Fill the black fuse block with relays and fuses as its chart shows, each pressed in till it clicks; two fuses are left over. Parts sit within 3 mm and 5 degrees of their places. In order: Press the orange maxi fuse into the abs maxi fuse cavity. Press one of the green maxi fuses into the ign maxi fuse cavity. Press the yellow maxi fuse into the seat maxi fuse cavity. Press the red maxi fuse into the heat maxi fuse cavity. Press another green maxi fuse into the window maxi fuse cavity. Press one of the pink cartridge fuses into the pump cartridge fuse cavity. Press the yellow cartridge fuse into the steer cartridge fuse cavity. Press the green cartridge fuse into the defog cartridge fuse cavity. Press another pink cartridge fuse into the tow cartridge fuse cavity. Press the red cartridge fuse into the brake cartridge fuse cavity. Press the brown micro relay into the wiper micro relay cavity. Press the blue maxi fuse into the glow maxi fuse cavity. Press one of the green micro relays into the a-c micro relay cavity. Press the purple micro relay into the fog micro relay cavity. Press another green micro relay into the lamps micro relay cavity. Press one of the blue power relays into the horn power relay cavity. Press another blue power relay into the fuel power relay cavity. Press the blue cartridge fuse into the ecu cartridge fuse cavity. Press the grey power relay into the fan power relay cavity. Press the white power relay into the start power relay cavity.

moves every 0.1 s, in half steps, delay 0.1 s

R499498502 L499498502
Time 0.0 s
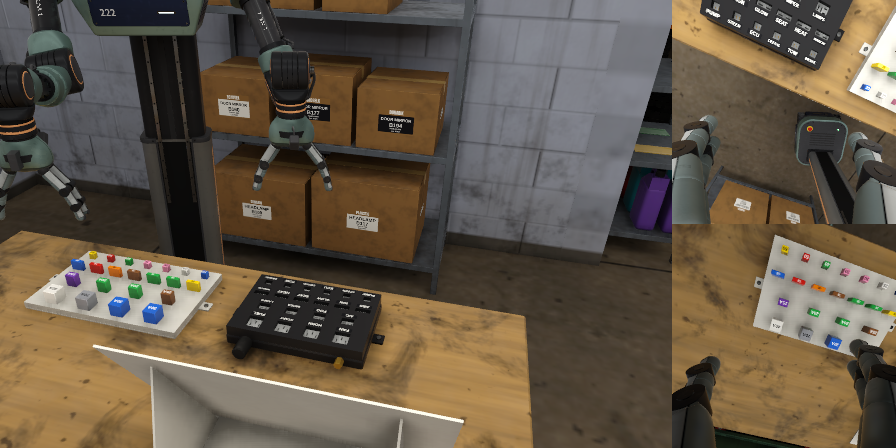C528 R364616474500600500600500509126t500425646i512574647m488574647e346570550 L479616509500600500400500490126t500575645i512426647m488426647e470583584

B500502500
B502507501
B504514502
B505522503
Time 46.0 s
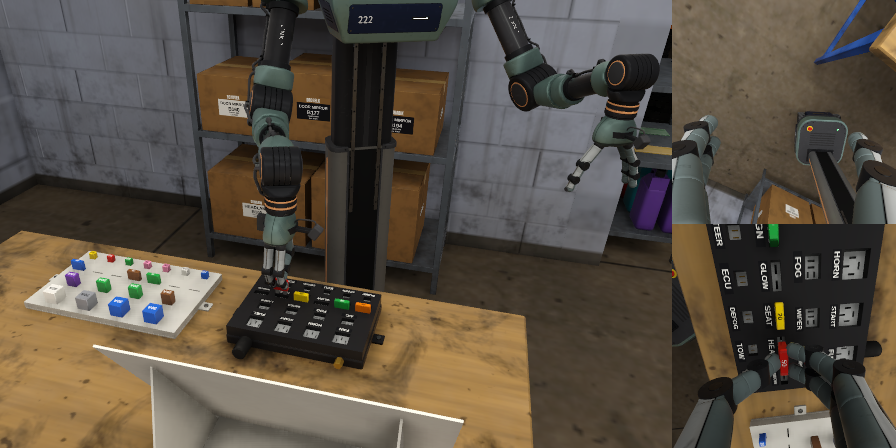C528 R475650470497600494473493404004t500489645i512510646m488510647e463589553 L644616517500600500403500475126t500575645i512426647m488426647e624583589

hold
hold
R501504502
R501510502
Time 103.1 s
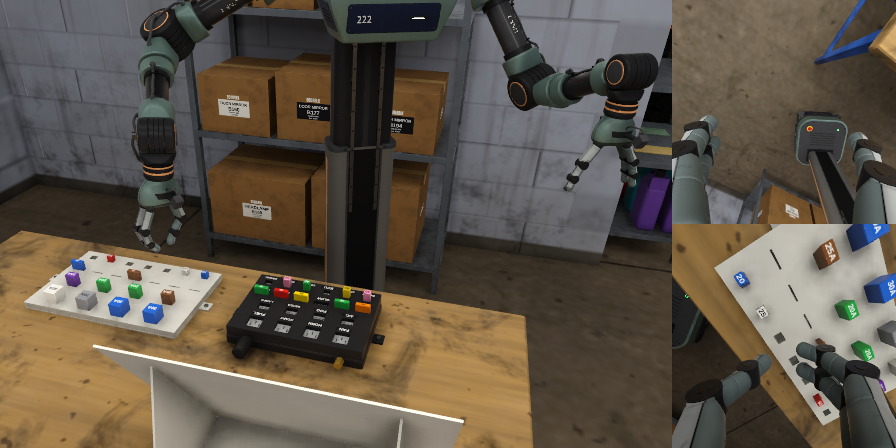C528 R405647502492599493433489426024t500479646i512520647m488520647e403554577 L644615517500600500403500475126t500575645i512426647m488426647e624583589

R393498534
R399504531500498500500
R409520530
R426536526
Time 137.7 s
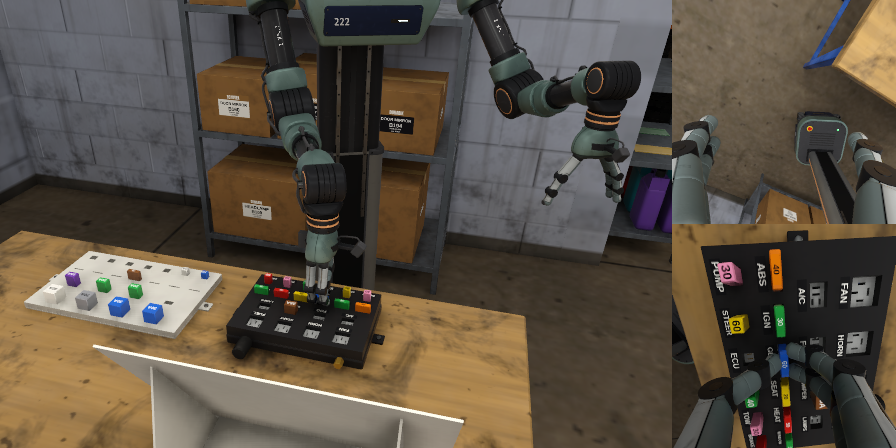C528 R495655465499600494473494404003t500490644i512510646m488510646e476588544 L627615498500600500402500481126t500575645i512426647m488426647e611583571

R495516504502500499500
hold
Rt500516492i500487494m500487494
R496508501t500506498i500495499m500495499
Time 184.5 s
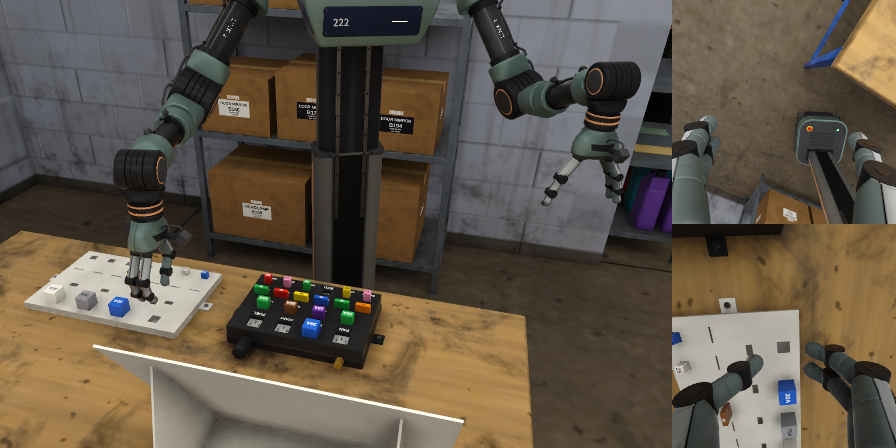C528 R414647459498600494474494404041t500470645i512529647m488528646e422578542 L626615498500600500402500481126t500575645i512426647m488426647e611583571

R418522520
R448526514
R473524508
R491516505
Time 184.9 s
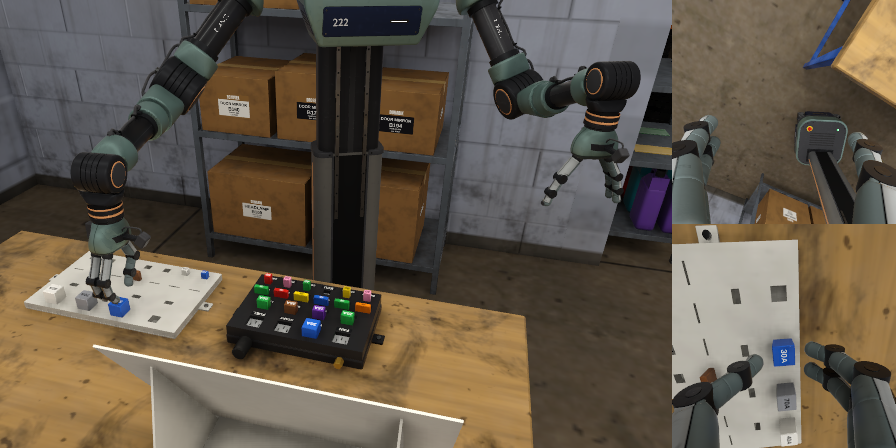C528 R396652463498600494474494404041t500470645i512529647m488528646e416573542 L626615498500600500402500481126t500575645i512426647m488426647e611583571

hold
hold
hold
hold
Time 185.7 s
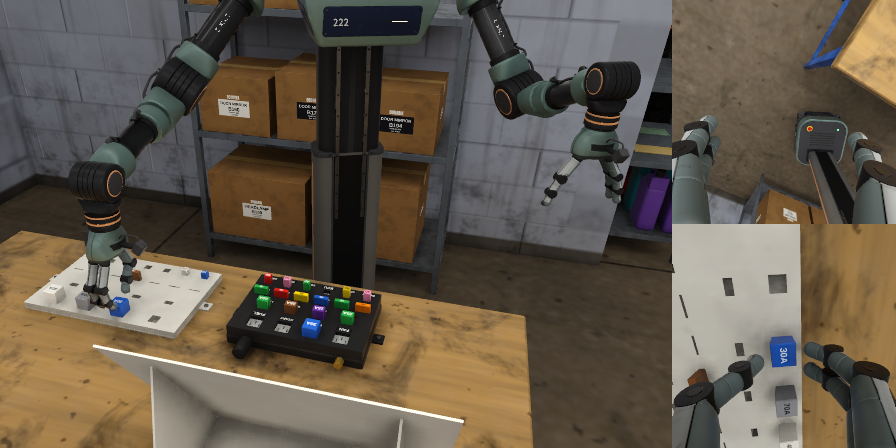C528 R395656464498600494474494404037t500472645i512527647m488527647e417574541 L626615498500600500402500481126t500575645i512426647m488426647e611583571

R502510501t500506500i500495500m500494500
Ri500495500m500494500
Rt500505500i500494500m500494500
R499498504t500501500i500494500m500497500
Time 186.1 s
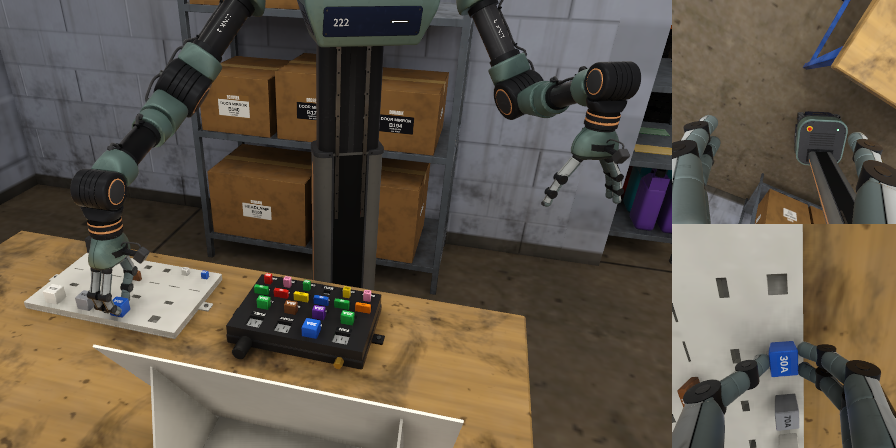C528 R395659463498600494474494404026t500478646i512521647m488521647e419574539 L626615497500600500402500481126t500575645i512426647m488426647e611583571

Rt500504499i500498499m500497499
Rt500509497i500495498m500494498
R501496504t500514495i500491496m500490496
R501490502t500514495m500489496
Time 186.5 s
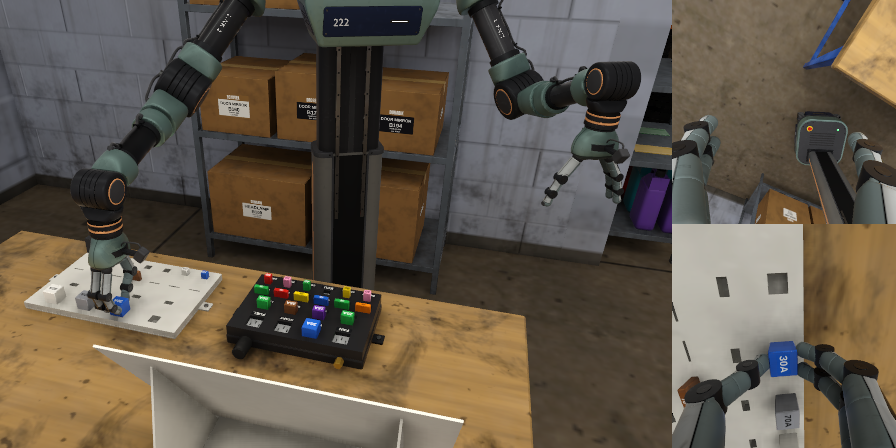C528 R395659464498600494474494404024t500479646i512520647m488519647e419574539 L626615498500600500402500481126t500575645i512426647m488426647e611583571

R501482502t500514495i500490496
R501474502i500490497
R501470504
R501476504
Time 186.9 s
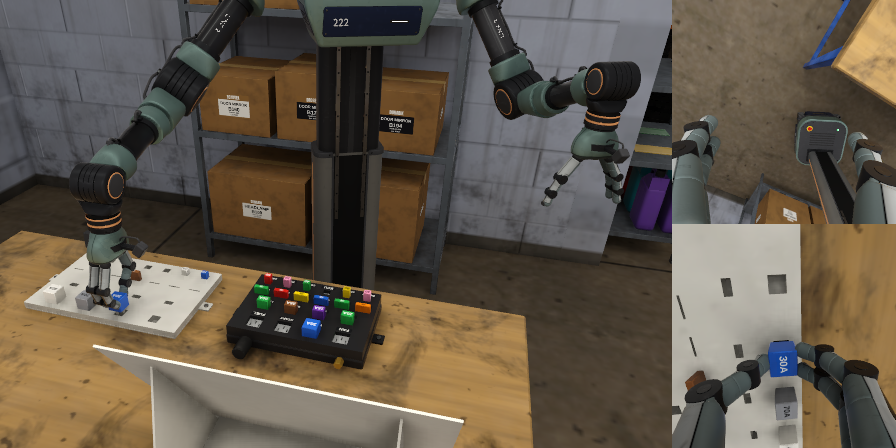C528 R395655464498600494474494404023t500479645i512519646m488519647e417574541 L626615498500600500402500481126t500575645i512426647m488426647e611583571

hold
hold
hold
hold
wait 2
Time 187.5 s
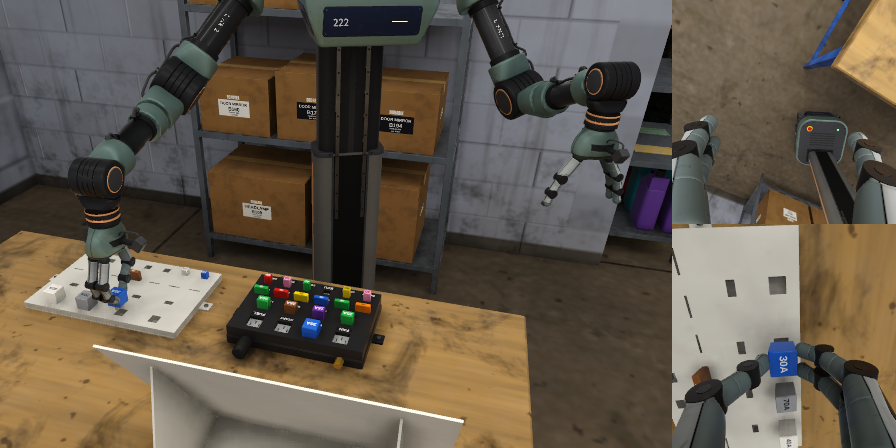C528 R395653464498600494474494404023t500479645i512519646m488519647e416573542 L626615498500600500402500481126t500575645i512426647m488426647e611583571

R503496503
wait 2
R501498502
hold
R504486501
R513466500
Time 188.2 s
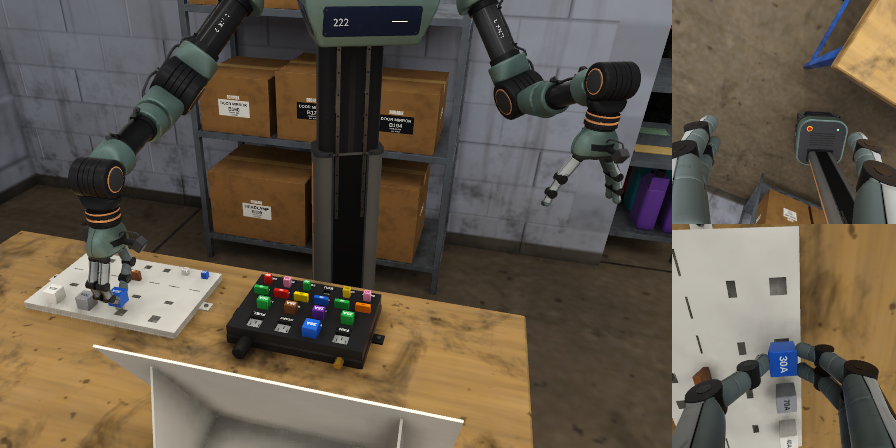C528 R395653464498600494474494404023t500479645i512519646m488519647e416574542 L626615498500600500402500481126t500575645i512426647m488426647e611583571

R532452496
R564448491
R588456486
R601474482
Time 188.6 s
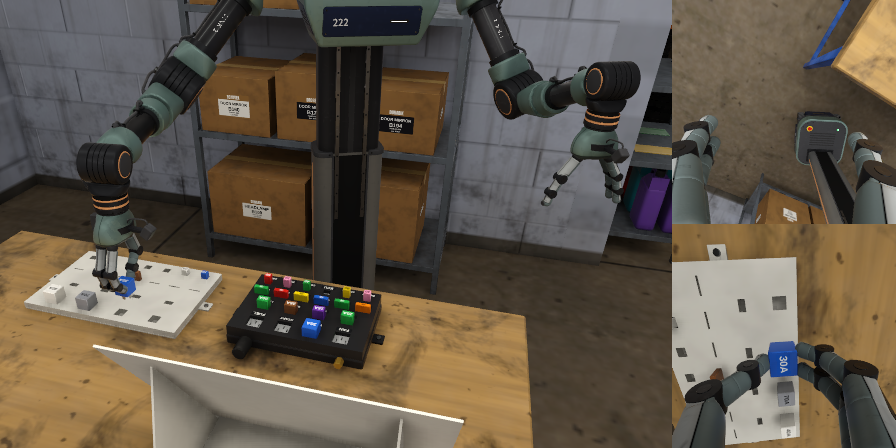C528 R403645462498600494474494404023t500479645i512519646m488519647e415574544 L626615498500600500402500481126t500575645i512426647m488426647e611583571

R608488478502500499500
R611496479
R609498480
R607498482502500499500
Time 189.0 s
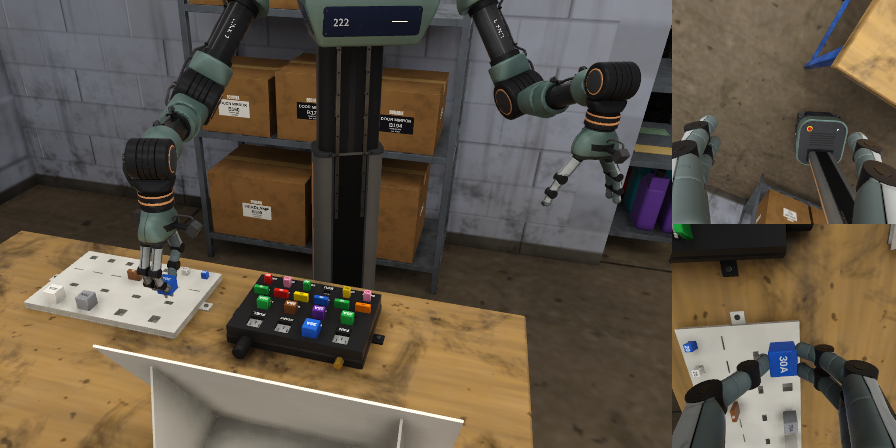C528 R426642458498600495474494404023t500479645i512519646m488519647e427580541 L626615498500600500402500481126t500575645i512426647m488426647e611583571

R607498480
R607498480
R599506483
R590518485
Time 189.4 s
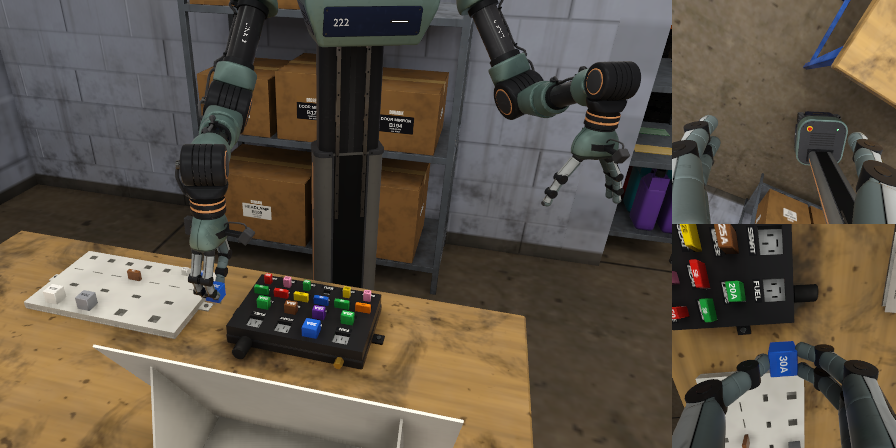C528 R449642453498600496474495404023t500479645i512519646m488519647e445583535 L626615498500600500402500481126t500575645i512426647m488426647e611583571

R566528490
R534530496
R513524500
R501510502500500500500
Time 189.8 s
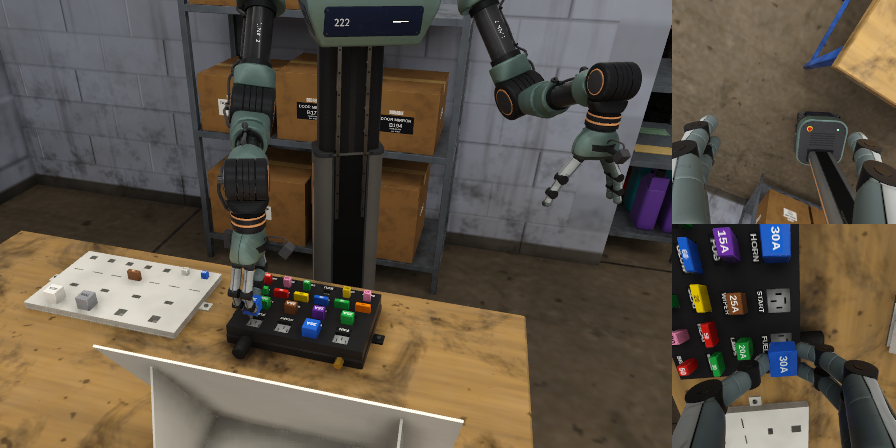C528 R464648450498600496474496404023t500479645i512519646m488519647e456583532 L627616498500600500402500481126t500575645i512426647m488426647e611583571

hold
hold
hold
hold
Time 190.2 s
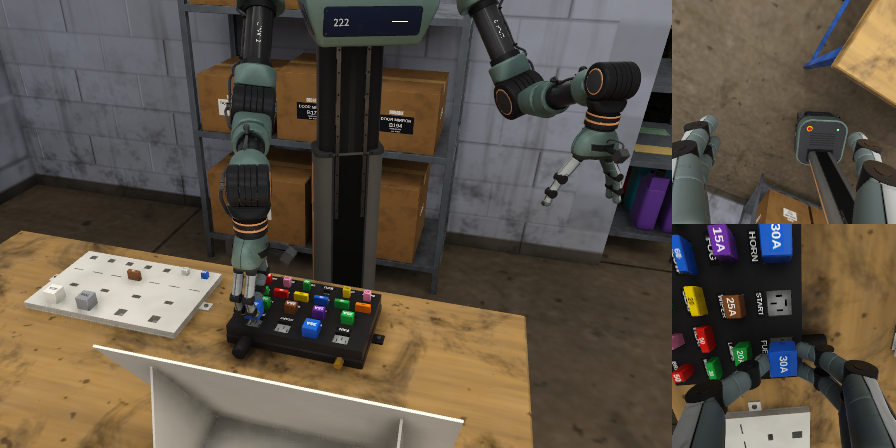C528 R464649450498600496474496404023t500479645i512519646m488519647e457583532 L626615498500600500402500481126t500575645i512426647m488426647e611583571

hold
R498498501
hold
hold
R499498502
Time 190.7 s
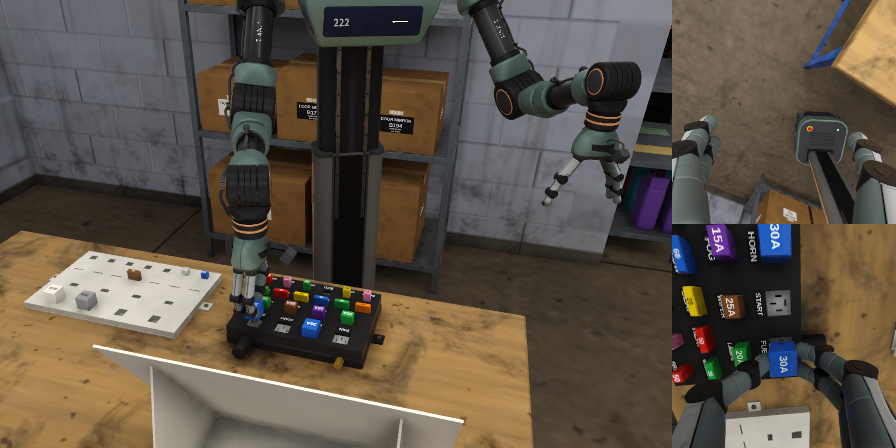C528 R464649450498600496474496404023t500479645i512519646m488519647e457582531 L626615498500600500402500481126t500575645i512426647m488426647e611583571

hold
R499500502
R499506504
R499510504
R499508504
R501504502
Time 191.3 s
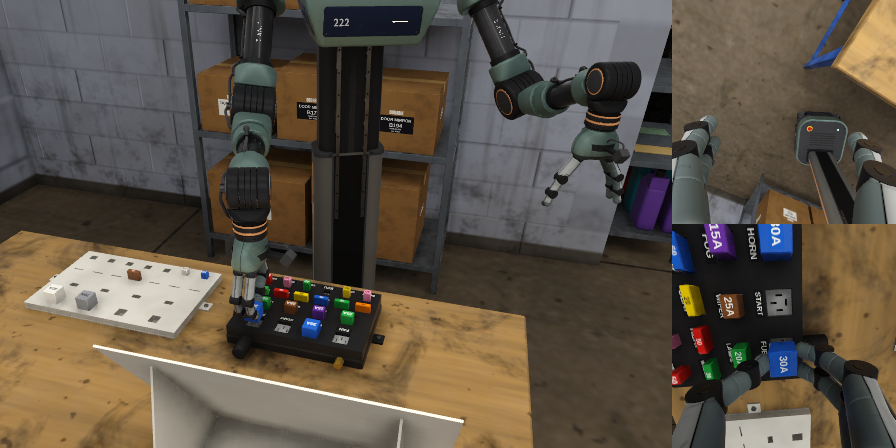C528 R464651450498600496474496404023t500479645i512519646m488519647e457583532 L626615498500600500402500481126t500575645i512426647m488426647e611583571

R501508502
R501510502
R499508502
hold
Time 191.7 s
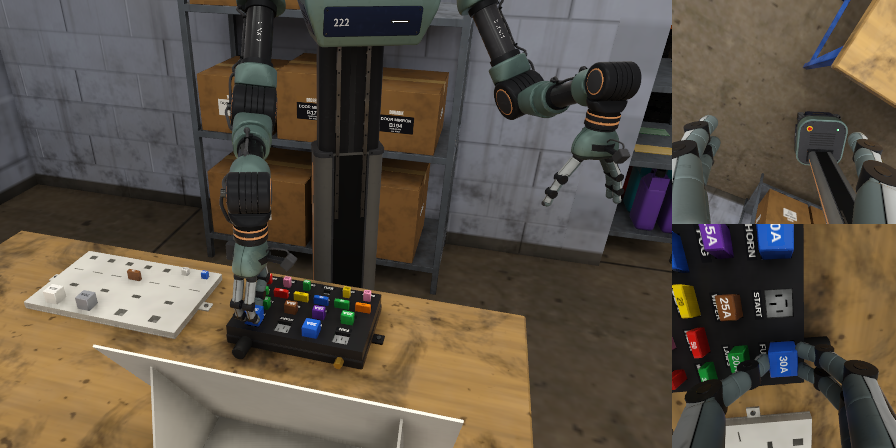C528 R464653450498600496474496404023t500479645i512519646m488519647e457582531 L626615498500600500402500481126t500575645i512426647m488426647e611583571

hold
hold
R497512503t500520492i500486495m500485495
R497520505t500524489i500483493m500482493
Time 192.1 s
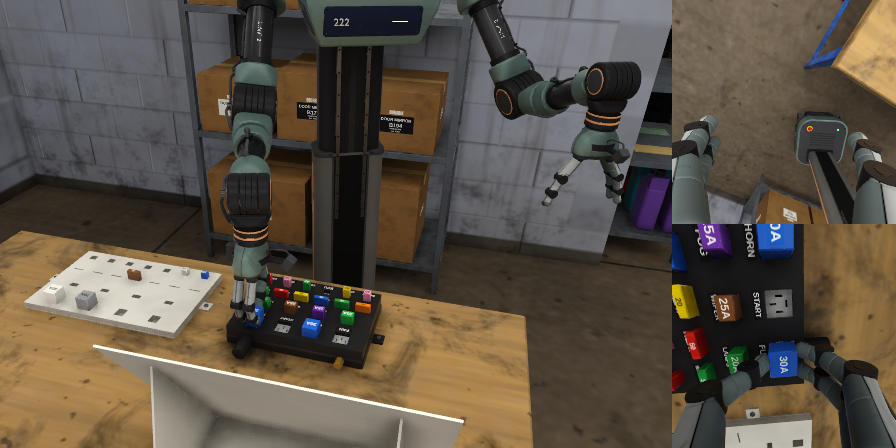C528 R464653450498600496474495404023t500479645i512519646m488519647e457582531 L626615498500600500402500481126t500575645i512426647m488426647e611583571

R498522507i500482493
R496526507t500523490m500481493
hold
hold
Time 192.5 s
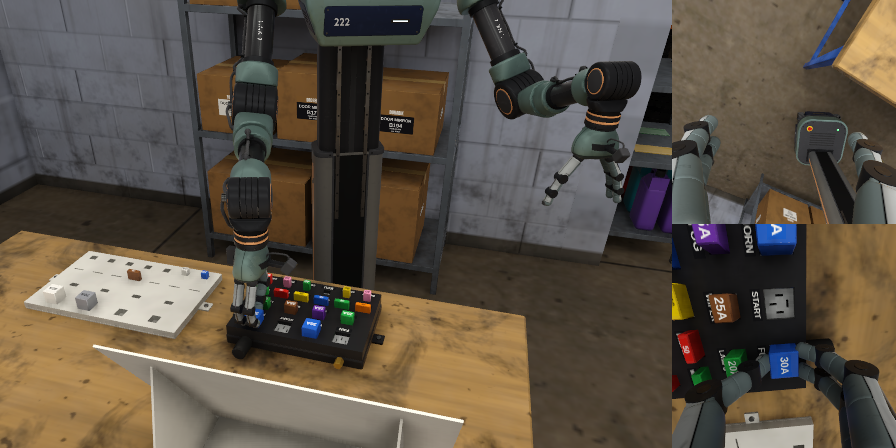C528 R464655450498600495474495404022t500480645i512519646m488519646e457582531 L627615498500600500402500481126t500575645i512426647m488426647e611583571

hold
R497508503t500512496i500491497m500490497
R499498502t500501500i500499500m500499500
R499496502t500499500i500501500m500501500
R499492502t500498500i500503500m500503500
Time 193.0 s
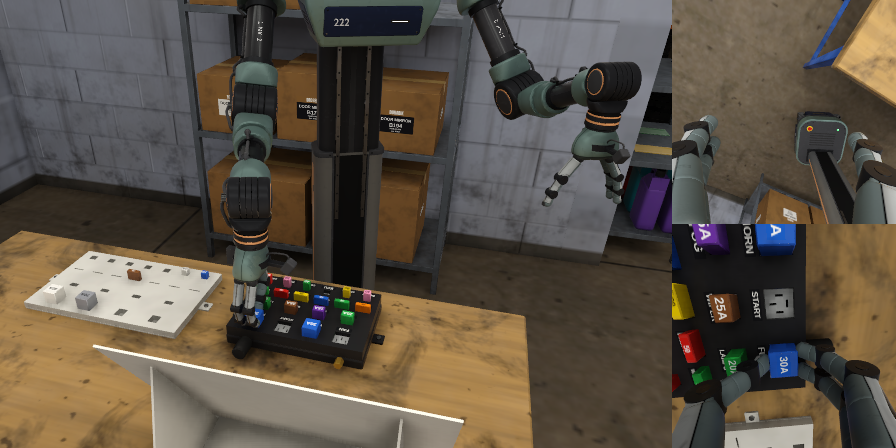C528 R464655450498600496474495404024t500478645i512520646m488520647e457582531 L626616498500600500402500481126t500575645i512426647m488426647e611583571

R499482502t500497500i500504500m500504500
R499468502t500496500i500505500m500506500
R499458504t500495500i500504500
R499454502t500497500i500503500
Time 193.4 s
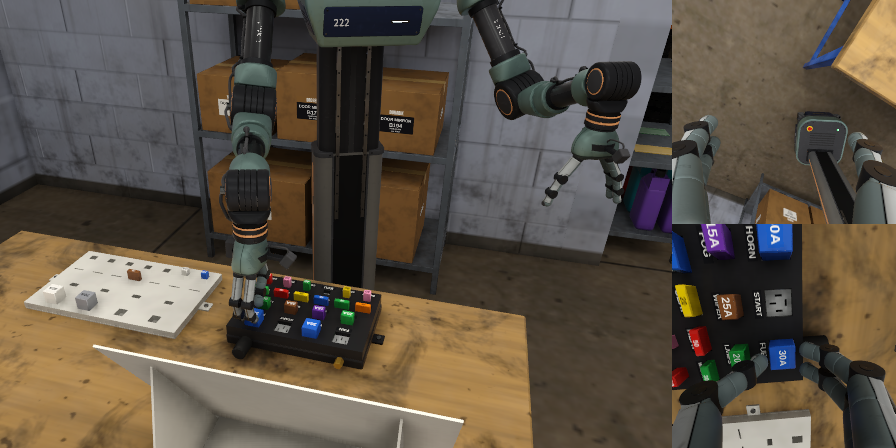C528 R464650450498600496474495404033t500474645i512524646m488525647e457583531 L626615498500600500402500481126t500575645i512426647m488426647e611583571

R498462501
R500474500
R501484502
hold
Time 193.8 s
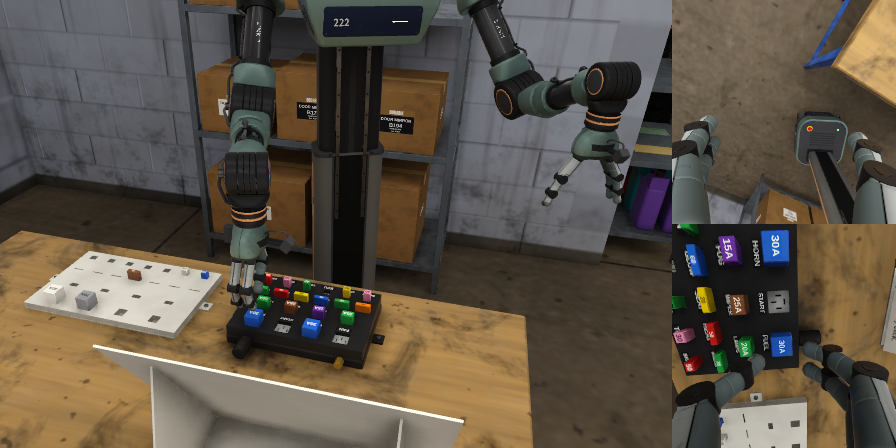C528 R464643450498600496474495404037t500472645i512526646m488527647e456583532 L626615498500600500402500481126t500575645i512426647m488426647e611583571

hold
hold
B502498505
B506495519
B511492536
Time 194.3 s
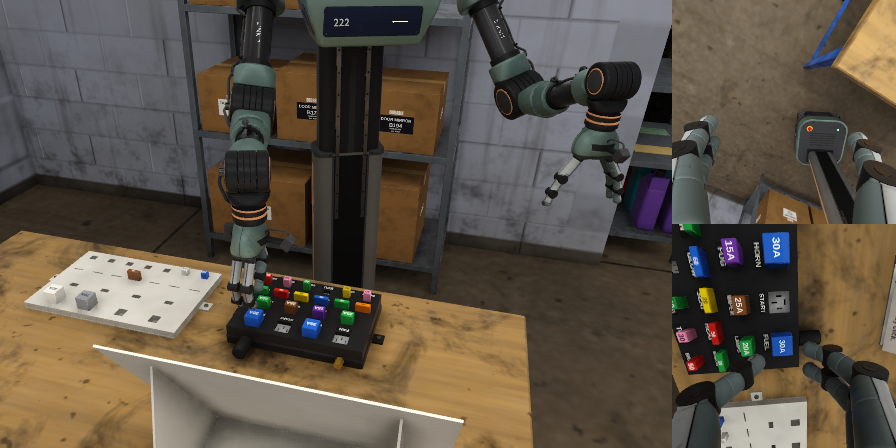C528 R465643450498600496474496403037t500472645i512526646m488527647e456583531 L627615498500600500402500480126t500575645i512426647m488426647e611583571

B515489546
B515489545
B511492534
B505497516
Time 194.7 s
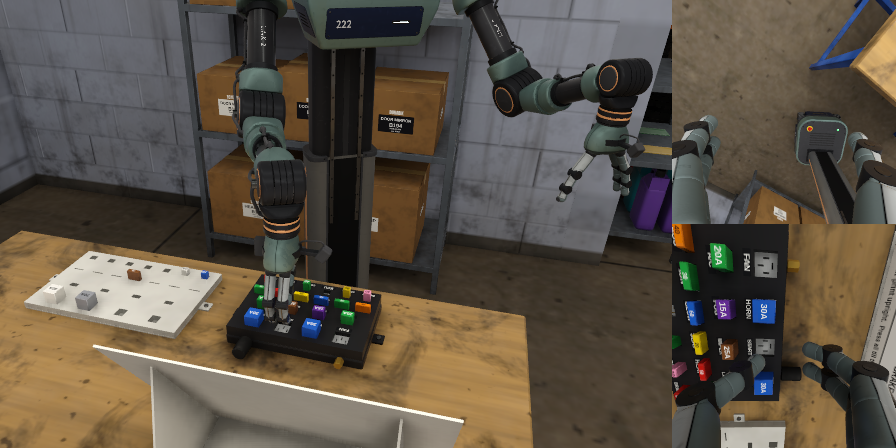C528 R481643438498600496486496401037t500472645i512526646m488527647e463583518 L636616506500600500405500468126t500575645i512426647m488426647e611583577

hold
hold
hold
hold
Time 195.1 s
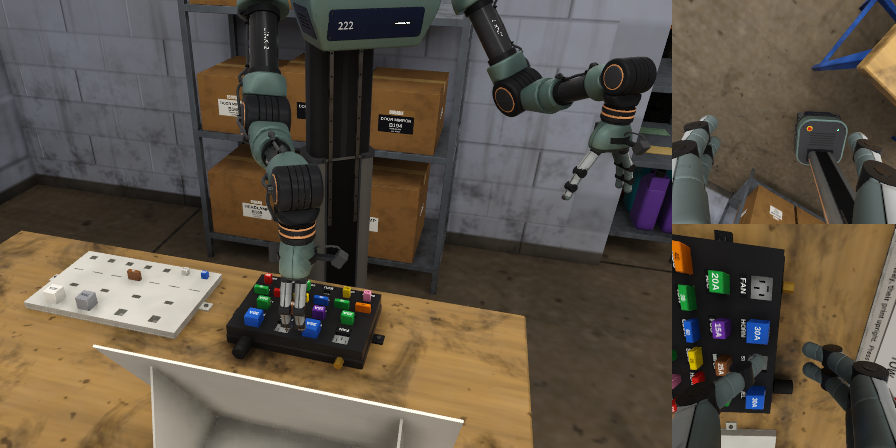C528 R485643436498600496489496401037t500472645i512526646m488527647e465583516 L638615508500600500406500466126t500575645i512426647m488426647e612584579

hold
hold
hold
hold
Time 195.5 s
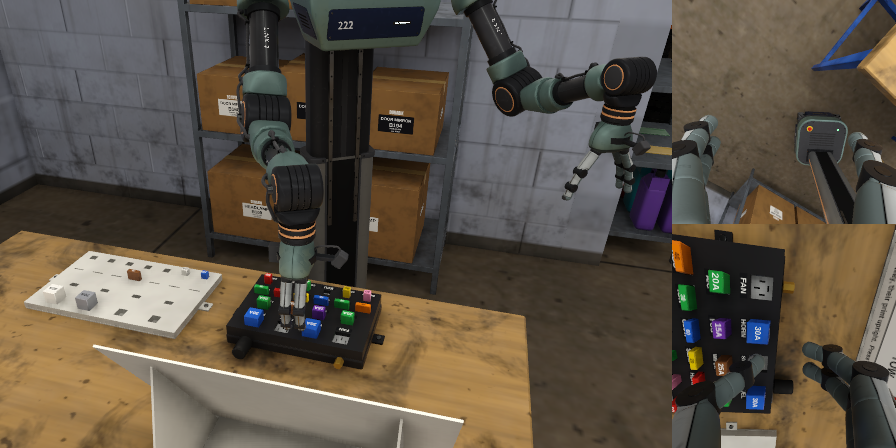C528 R485643436498600496489496401037t500472645i512526646m488527647e465583516 L638616508500600500406500466126t500575645i512426647m488426647e612583578

hold
R486496517500506500500t500504500i500497500m500496500
R472498531498510501500t500505500i500496500m500495500
R454500554498514501500t500505500i500496500m500495500
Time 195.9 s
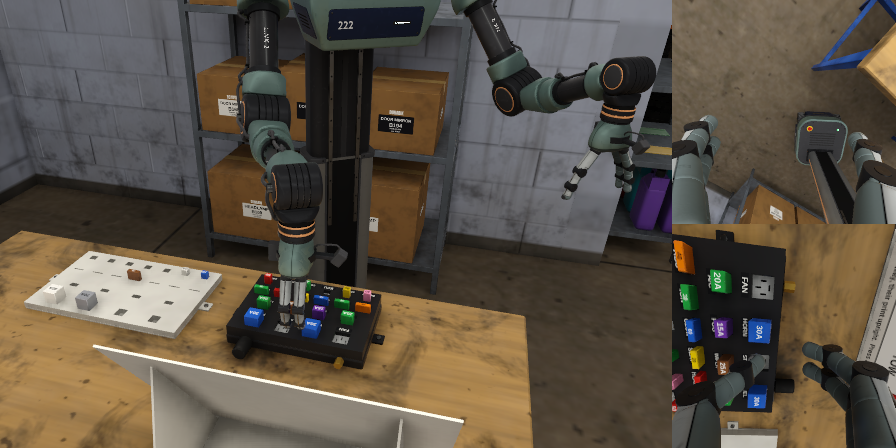C528 R484643437498600496487496401036t500473645i512526646m488526647e464583517 L638615508500600500406500466126t500575645i512426647m488426647e612583578

R438500571498516501500t500504500i500496500m500496500
R430498580498518501500t500505499m500496499
R427498583500520500500t500501500m500499500
R429498582500520500500t500507498i500495499m500495499
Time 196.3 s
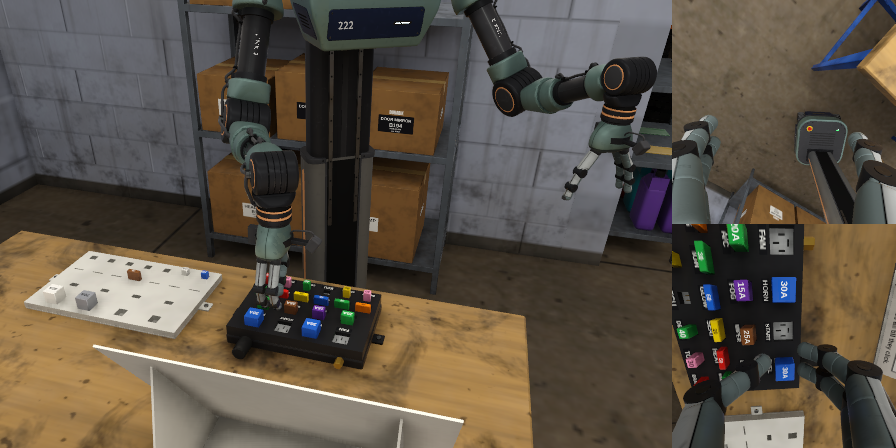C528 R472643451497600494476493403025t500479645i512521646m488520646e450590530 L638615508500600500406500466126t500575645i512426647m488426647e612583578

R429500582498520501500t500499500i500499500m500500501
R428500580498522501500t500498501
R426500581500522500500m500502500
R430502580500520500500m500501500
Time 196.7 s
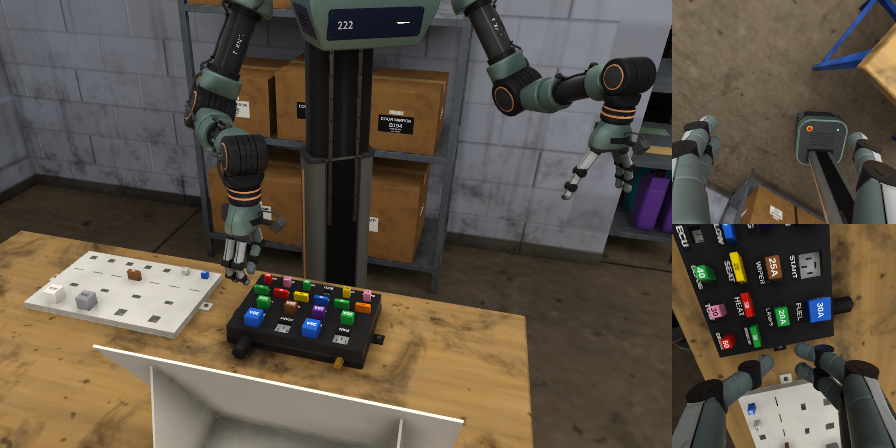C528 R456643468495600493461492408022t500480645i512519646m488519647e427588546 L638615508500600500406500466126t500575645i512426647m488426647e612583578

R431506582498520501500
R432516579498520501500
R434526578500520500500
R443534567499518498500
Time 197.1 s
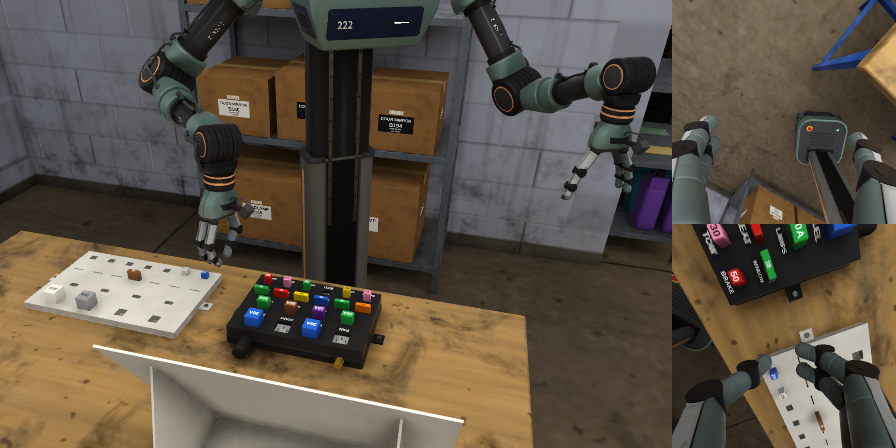C528 R441645486494600492447490416024t500479646i512519646m488520647e403571556 L638615508500600500406500466126t500575645i512426647m488426647e612583578

R454540556498518499500
R471540536498516501500
R485532519499512502500
R496516507500506500500
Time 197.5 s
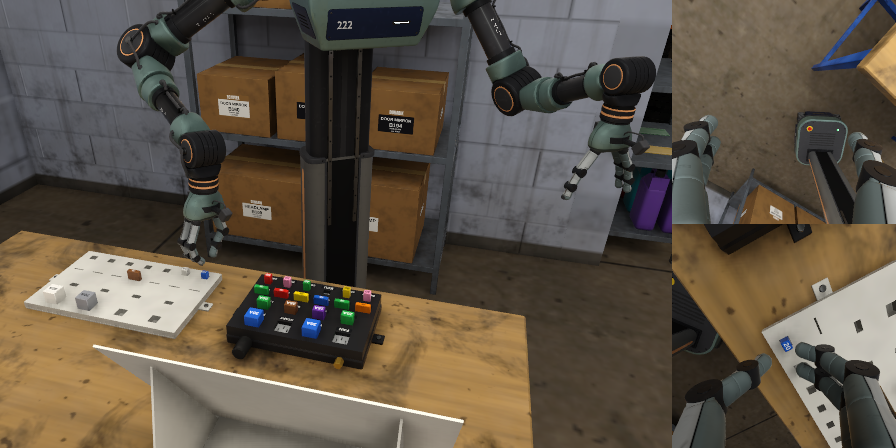C528 R431653497493599492437489423024t500479646i512519646m488520647e395561562 L638615508500600500406500466126t500575645i512426647m488426647e611583578

R499504502500502500500
hold
hold
hold
hold
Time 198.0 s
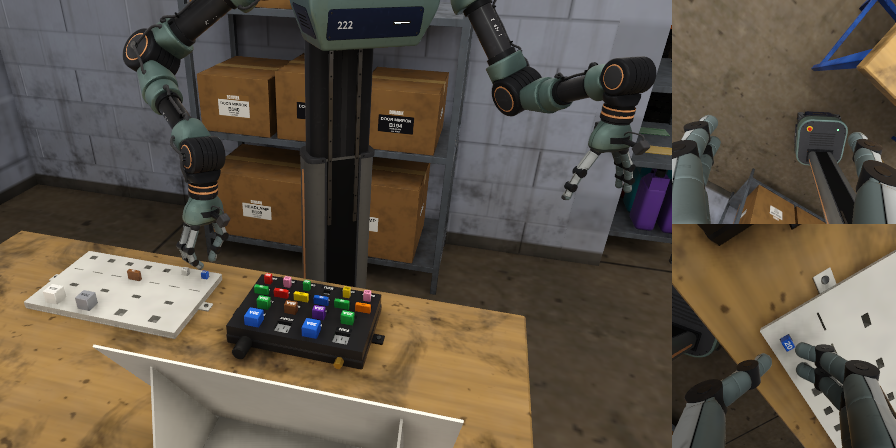C528 R430656498493599492434489425024t500479646i512519646m488520647e396563563 L638615508500600500406500466126t500575645i512426647m488426647e611583578

hold
R503498503
hold
R501498502
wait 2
R497504497
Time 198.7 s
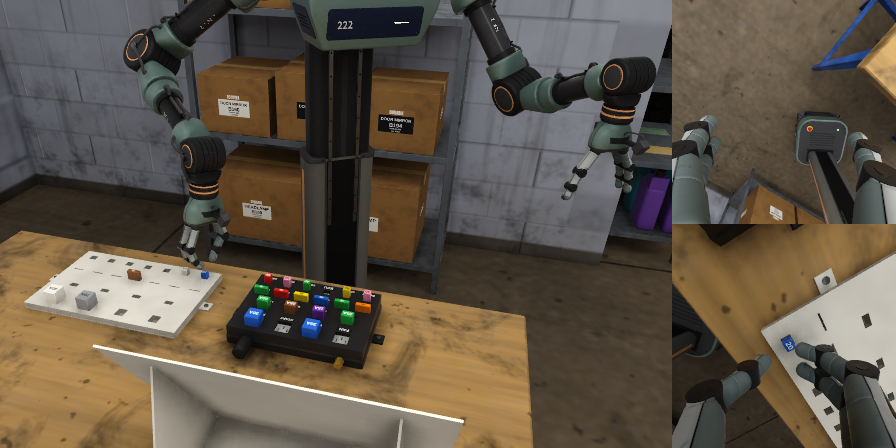C528 R431656498493599492434489425024t500479646i512519646m488520647e397563564 L638615508500600500406500466126t500575645i512426647m488426647e611583578

R496508493
R498506494
hold
hold
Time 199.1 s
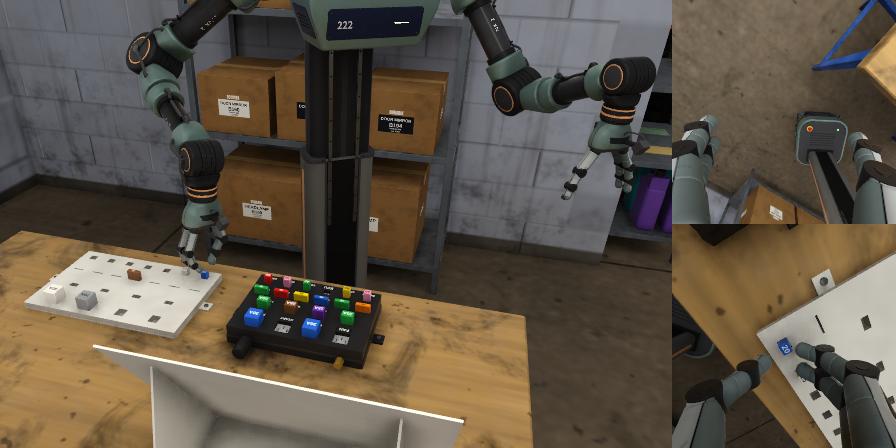C528 R430657497493599492434489425024t500479646i512519646m488520647e398565564 L638615508500600500406500466126t500575645i512426647m488426647e611583578

hold
R499514502t500505500i500496501m500495500
R499526502
R501522502t500506500i500495500m500494500
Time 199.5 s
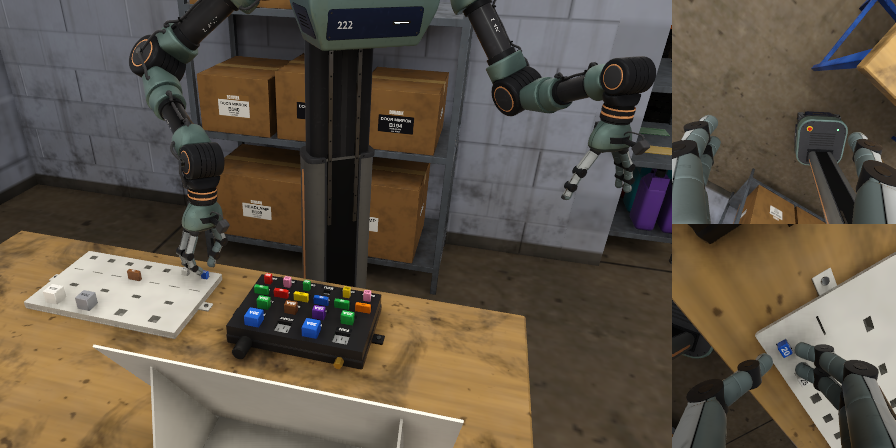C528 R430660497493599492434489425020t500481646i512518647m488518647e399567564 L638615508500600500406500466126t500575645i512426647m488426647e611583578

R500510500t500505500i500494500m500494500
Rt500505500i500494500m500494500
R501500502t500505500i500494500m500494500
Rt500505500i500497500m500494500
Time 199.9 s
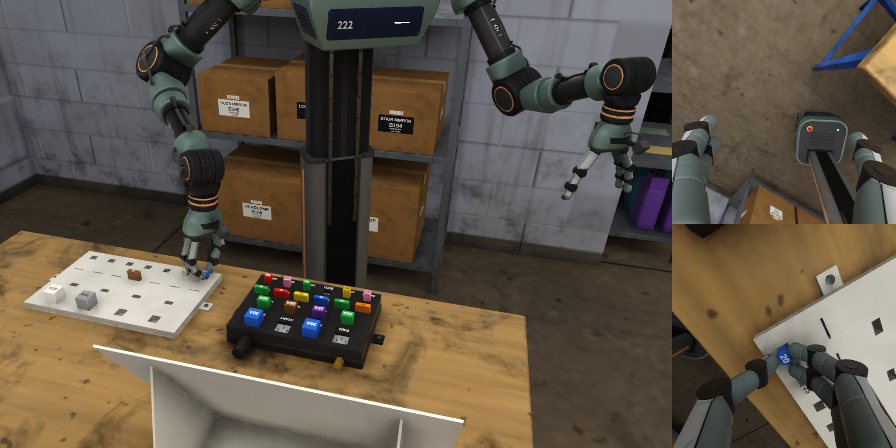C528 R430662496493599492435489425007t500487646i512512647m488511647e402570565 L638615508500600500406500466126t500575645i512426647m488426647e611583578

Rt500500499i500499499m500494500
Rt500503499i500495498m500498499
Rt500507496i500491496m500496497
R501492502t500512495i500488495m500494496
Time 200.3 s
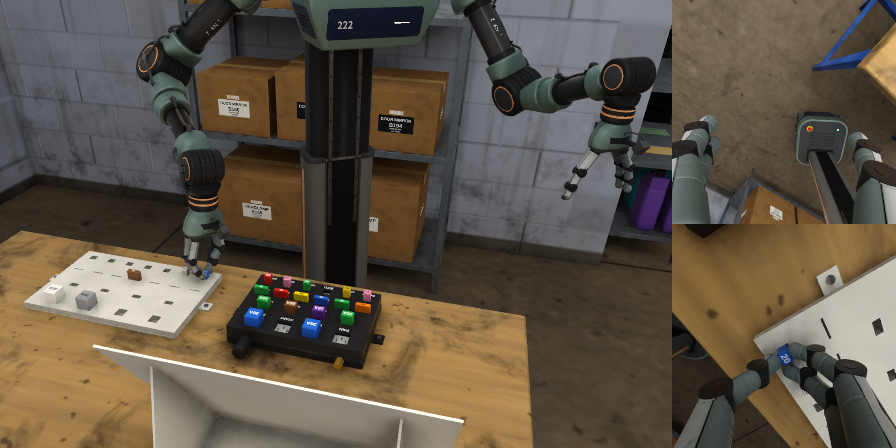C528 R430662496493599492434489425003t500489645i512512647m488505646e402570565 L638615508500600500406500466126t500575645i512426647m488426647e611583578

R501484502
R499474502i500487495
R499470502m500498499
R501478502t500509496
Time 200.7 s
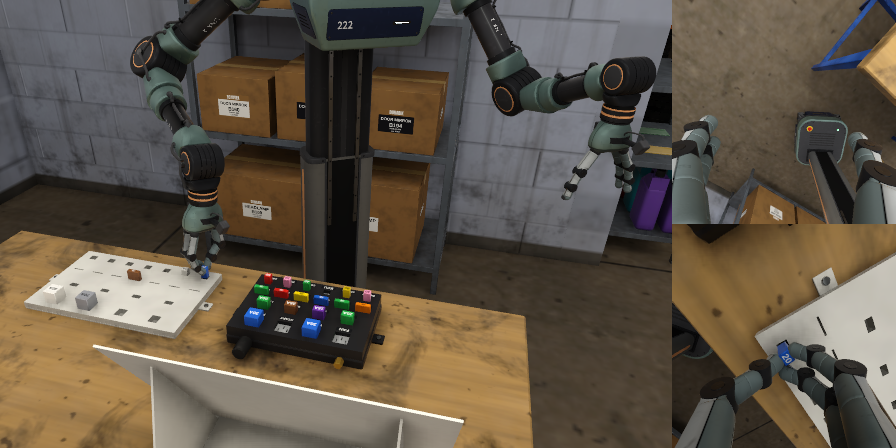C528 R430658496493599492435489425000t500491645i512512647m488502644e399567564 L638615508500600500406500466126t500575645i512426647m488426647e611583578

hold
hold
hold
R506478500
R520458496
